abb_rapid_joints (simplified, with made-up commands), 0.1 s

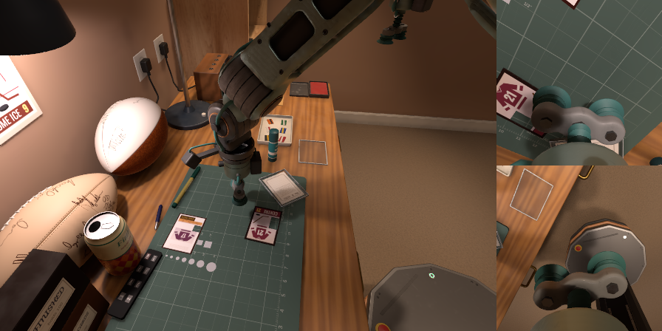R joints 140 -11 59 74 64 -58 -5, 502 60 298, 0 0 -100, 0 -100 0, 40. L joints 128 9 -30 97 -22 -31 47, 527 450 56, 0 -1 -100, 87 -49 0, 40. Torso joints 559. Camera 194 663 490, 60 -43 -67, -59 -80 -1
T_ROB_R: MoveAbsJ [139.9,-10.6,59.5,74.5,64.4,-57.6,-5.2], v10, fine, tool0;
T_ROB_R: g_MoveTo 40.0;
T_ROB_L: MoveAbsJ [127.7,8.6,-29.7,96.7,-21.8,-31.1,46.9], v10, fine, tool0;
T_ROB_L: g_MoveTo 40.0;
Set_torso [558.9];

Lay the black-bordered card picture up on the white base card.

T_ROB_R: MoveAbsJ [139.9,-10.6,59.4,74.4,64.4,-57.7,-5.3], v10, fine, tool0;
T_ROB_L: MoveAbsJ [125.2,13.3,-33.1,89.6,-24.1,-34.2,38.7], v300, fine, tool0;
